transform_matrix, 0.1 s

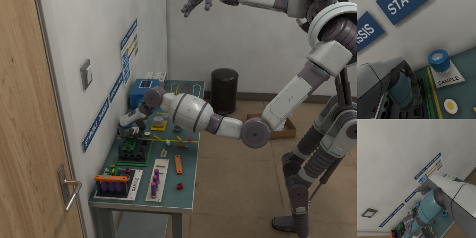R 603 26 1373, 46 73 -51, 70 -65 -30, 119, tips 21 -14 152, 30 130 154, 6 130 155. L 878 231 831, 1 0 -100, -97 -24 -1, 3, tips 25 -41 132, 27 -74 134, 9 -54 90. Base. Camera 503 1614 1807, 10 -85 -52, -99 -11 -1
right matrix: 0.554 0.696 0.456 0.603 0.220 -0.651 0.726 0.026 0.803 -0.302 -0.515 1.373; gripper: 0.119; thumb: 0.021 -0.014 0.152; index: 0.030 0.130 0.154; middle: 0.006 0.130 0.155
left matrix: 0.237 -0.971 0.010 0.878 -0.971 -0.237 0.000 0.231 0.003 -0.010 -1.000 0.831; gripper: 0.003; thumb: 0.025 -0.041 0.132; index: 0.027 -0.074 0.134; middle: 0.009 -0.054 0.090
base: 0.000 0.000 0.000

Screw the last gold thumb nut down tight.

right matrix: 0.555 0.696 0.456 0.603 0.220 -0.651 0.726 0.025 0.802 -0.302 -0.514 1.372
left matrix: 0.221 -0.975 0.001 0.878 -0.975 -0.221 0.003 0.231 -0.003 -0.001 -1.000 0.830; gripper: 0.000; thumb: 0.026 -0.057 0.125; index: 0.030 -0.058 0.126; middle: 0.009 -0.054 0.086
